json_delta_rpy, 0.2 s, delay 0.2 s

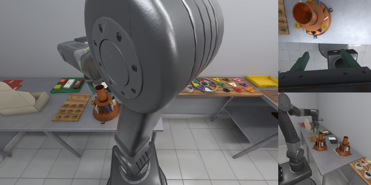R 332 139 290, 0 0 -100, 2 -100 0, 86. Base. Head -6 42. Camera -87 -8 646, 74 -7 -67, -10 -99 0

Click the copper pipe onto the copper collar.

{"done": true}
